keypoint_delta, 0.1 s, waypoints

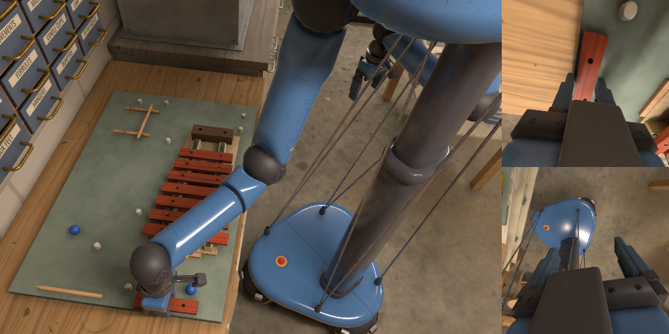R 412 803 962, 0 100 0, 83 0 56, 94. L -161 898 286, 0 100 0, 11 0 99, 38. Base. Camera 930, 3 79 61, 100 -4 0

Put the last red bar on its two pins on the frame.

L499499500498500467506500533 B500500500
